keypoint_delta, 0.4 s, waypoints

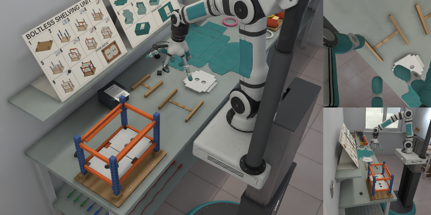R 60 1092 1387, -11 99 1, 56 6 82, 57, tips 0 -41 143, 112 -37 130, 20 27 135, -21 28 137, -113 -37 129. Base. Camera 1417, 1 70 72, 100 -1 0

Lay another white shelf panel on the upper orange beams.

R547539584512501501502501488t500508492i500500500m499498498r502497496l501500501 B500500500
